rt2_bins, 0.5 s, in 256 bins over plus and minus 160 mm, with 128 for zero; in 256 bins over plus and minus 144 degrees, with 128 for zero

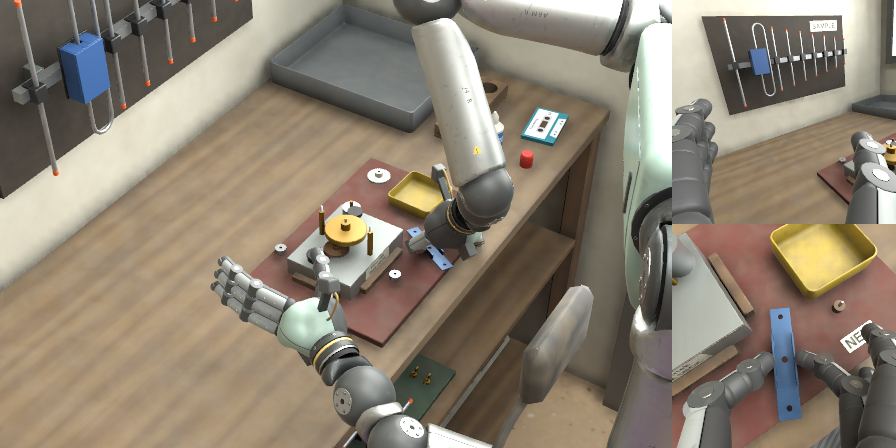R 392 -231 29, 35 -46 -82, -80 -60 0, 18, tips 0 -18 144, 23 78 145, 0 18 147, -23 82 144. L 577 73 224, 66 -74 15, -70 -67 -24, 126, tips 0 76 145, 23 -74 147, 0 -74 147, -23 -74 147. Base. Camera 278 1133 1249, 15 -74 -65, -98 -19 -1

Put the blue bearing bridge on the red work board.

0 128 128 140 128 128 128 174 128 119 129 128 138 123 128 136 128 128 136 123 128 128 128 128 128 128 0 128 128 128 128 128 128 128 128 128 128 128 128 128 128 128
